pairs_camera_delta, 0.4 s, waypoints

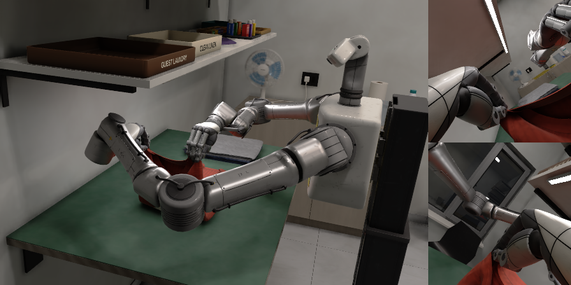R -50 51 1311, -32 90 -28, -29 -38 -88, 0, tips 19 50 132, 19 61 136, 5 55 134, -11 52 131. L -231 17 1385, 18 45 87, -27 88 -40, 0, tips 19 -52 131, 23 -61 136, 6 -61 136, -11 -54 131. Base. Camera 720, 6 -94 -33

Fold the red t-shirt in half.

R: position x=+12 y=-32 z=+16 rotation rx=-4.1 ry=-0.4 rz=+1.8 grip=+1 thumb thumb_x=+2 thumb_y=+24 thumb_z=-12 index index_x=+2 index_y=-22 index_z=-9 middle middle_x=+0 middle_y=-7 middle_z=-4 | L: position x=+12 y=-32 z=+16 rotation rx=+3.4 ry=+0.1 rz=-1.1 thumb thumb_x=+2 thumb_y=-20 thumb_z=-11 index index_x=-1 index_y=+18 index_z=-8 middle middle_x=+0 middle_y=+11 middle_z=-6 ring ring_x=+0 ring_y=+0 ring_z=+0
